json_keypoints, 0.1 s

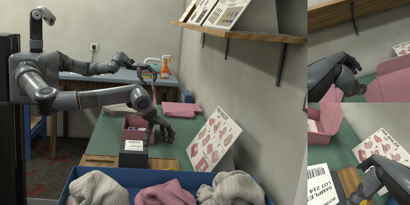R 679 -371 123, 0 1 -100, 80 59 1, 87, tips 17 -6 124, 28 96 126, 6 100 125, -17 99 121. L 628 166 272, 47 -35 -81, -88 -15 -45, 40, tips 17 -19 124, 26 -75 125, 6 -75 124, -15 -75 121. Base. Camera 636 -1641 626, 1 97 -26, 100 1 8
{"right": {"points": [678.4, -372.3, 243.0, 635.8, -402.9, 122.5, 722.0, -339.4, 123.5], "thumb": [17.1, -5.9, 123.7], "index": [28.0, 95.8, 126.5], "middle": [5.6, 99.6, 124.5], "ring": [-17.3, 99.2, 120.8]}, "left": {"points": [572.3, 208.2, 369.8, 602.1, 161.9, 259.1, 654.9, 170.8, 285.8], "thumb": [17.1, -18.6, 123.5], "index": [26.1, -74.9, 124.6], "middle": [5.6, -74.7, 124.2], "ring": [-15.1, -75.4, 121.2]}, "base": [0.0, 0.0, 0.000]}

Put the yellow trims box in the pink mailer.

{"right": {"points": [710.9, -408.7, 237.7, 665.4, -434.4, 117.1, 759.1, -382.1, 118.3], "thumb": [17.3, -6.0, 123.1], "index": [28.8, 99.7, 124.8], "middle": [5.6, 100.0, 124.5], "ring": [-17.7, 99.2, 120.7]}, "left": {"points": [572.4, 208.4, 369.9, 602.0, 162.0, 259.2, 655.0, 170.9, 285.9], "thumb": [17.2, -18.6, 123.5], "index": [26.0, -75.4, 124.6], "middle": [5.6, -74.6, 124.2], "ring": [-15.2, -75.8, 121.2]}}
